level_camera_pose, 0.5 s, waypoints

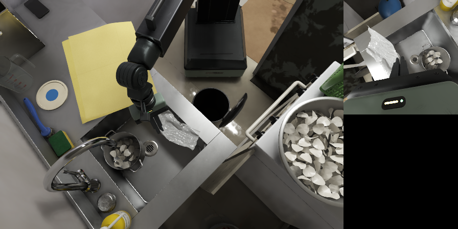R -100 722 175, 16 93 -34, -90 0 -43, 2. Camera 1643, -7 95 30, 100 8 0
R475680294516593466410500457002

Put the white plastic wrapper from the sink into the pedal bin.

R511684324512598484403508476001
